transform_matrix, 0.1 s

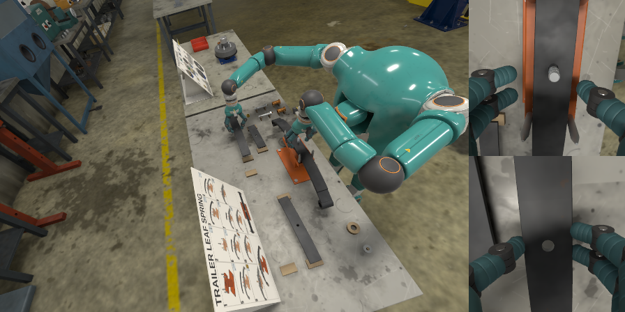R 531 -353 73, 6 15 -99, 99 -15 4, 38, tips 0 -27 145, 12 28 146, -12 28 146. L 365 -29 176, 0 -18 -98, -99 14 -3, 54, tips 0 36 146, 12 -35 146, -12 -35 147. Base. Camera 748 468 864, -13 -63 -77, -91 38 -17
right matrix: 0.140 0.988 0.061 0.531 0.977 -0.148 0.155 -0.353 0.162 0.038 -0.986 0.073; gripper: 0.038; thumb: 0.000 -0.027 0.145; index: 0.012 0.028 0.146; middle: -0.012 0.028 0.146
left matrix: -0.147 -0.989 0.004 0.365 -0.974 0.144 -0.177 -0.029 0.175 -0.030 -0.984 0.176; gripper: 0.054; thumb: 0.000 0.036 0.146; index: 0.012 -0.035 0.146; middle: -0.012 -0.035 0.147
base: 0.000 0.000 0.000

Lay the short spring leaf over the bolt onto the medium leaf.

right matrix: 0.139 0.988 0.060 0.517 0.977 -0.147 0.154 -0.320 0.161 0.037 -0.986 0.104; gripper: 0.023; thumb: 0.000 0.006 0.129; index: 0.012 0.001 0.137; middle: -0.012 0.001 0.137
left matrix: -0.137 -0.991 -0.002 0.389 -0.974 0.136 -0.180 0.010 0.179 -0.022 -0.984 0.192; gripper: 0.058; thumb: 0.000 0.038 0.146; index: 0.012 -0.037 0.146; middle: -0.012 -0.037 0.147
